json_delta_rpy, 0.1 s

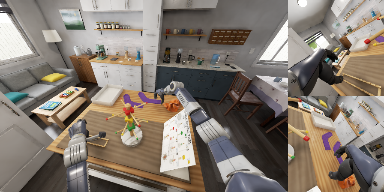R 740 -123 1195, 7 4 -100, 85 53 9, 59, tips 15 10 124, 24 84 125, 7 84 125, -10 41 66, -21 39 60. L 459 352 1202, 45 28 -85, -72 -45 -53, 60, tips 14 -9 125, 24 -84 125, 7 -84 125, -10 -41 66, -22 -39 60. Base. Head 0 37. Camera 121 0 1712, 79 0 -61, 0 -100 0

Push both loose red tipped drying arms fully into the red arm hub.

{"done": true}
